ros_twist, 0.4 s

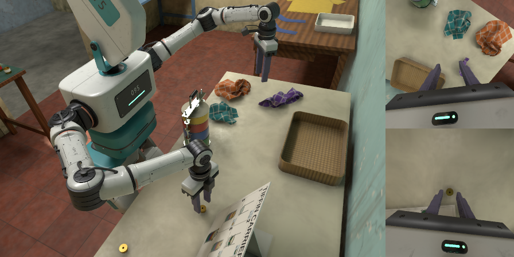R 486 -166 42, 0 0 -100, 24 97 0, 43. L 510 393 247, 0 0 -100, -59 81 0, 60. Base. Camera 737 -621 855, -38 65 -66, 89 45 -6

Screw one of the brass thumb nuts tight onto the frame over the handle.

right_twist: {linear: {x: 0.000, y: -0.001, z: -0.009}, angular: {x: 0.00, y: 0.00, z: 0.00}}
right_gripper: {position: 0.043}
left_twist: {linear: {x: 0.000, y: 0.000, z: 0.000}, angular: {x: 0.00, y: 0.00, z: 0.00}}
left_gripper: {position: 0.060}
cmd_vel: {linear: {x: 0.000, y: 0.000}, angular: {z: 0.000}}
